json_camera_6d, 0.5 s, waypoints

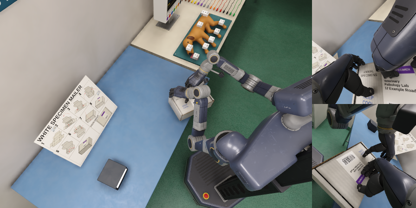R 243 -91 1220, -1 47 88, -76 57 -31, 31, tips 16 23 124, 21 69 125, 4 69 125, -13 70 121, -28 72 109. L 149 -41 1195, -2 46 89, 78 57 -28, 81, tips 15 0 124, 21 -92 126, 3 -100 125, -13 -93 121, -27 -93 108. Base. Camera 1923, 0 -48 -88
{"right": {"position": [0.243, -0.091, 1.220], "rotation": [0.650, 0.671, -0.357, -0.760, 0.570, -0.314], "gripper": 0.031, "thumb": [0.016, 0.023, 0.124], "index": [0.021, 0.069, 0.125], "middle": [0.004, 0.069, 0.125], "ring": [-0.013, 0.070, 0.121], "little": [-0.028, 0.072, 0.109]}, "left": {"position": [0.149, -0.041, 1.195], "rotation": [0.629, -0.685, 0.367, 0.777, 0.565, -0.276], "gripper": 0.081, "thumb": [0.015, 0.000, 0.124], "index": [0.021, -0.092, 0.126], "middle": [0.003, -0.100, 0.125], "ring": [-0.013, -0.093, 0.121], "little": [-0.027, -0.093, 0.108]}, "base": [0.000, 0.000, 0.000]}

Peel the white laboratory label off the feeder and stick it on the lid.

{"right": {"position": [0.258, -0.126, 1.188], "rotation": [0.632, 0.683, -0.365, -0.775, 0.550, -0.312], "gripper": 0.046, "thumb": [0.015, 0.017, 0.124], "index": [0.021, 0.078, 0.125], "middle": [0.004, 0.077, 0.125], "ring": [-0.013, 0.077, 0.121], "little": [-0.028, 0.080, 0.109]}, "left": {"position": [0.145, -0.049, 1.143], "rotation": [0.644, -0.675, 0.361, 0.765, 0.582, -0.276], "gripper": 0.064, "thumb": [0.015, -0.015, 0.124], "index": [0.020, -0.082, 0.126], "middle": [0.004, -0.100, 0.126], "ring": [-0.013, -0.088, 0.121], "little": [-0.027, -0.090, 0.109]}, "base": [0.000, 0.000, 0.000]}
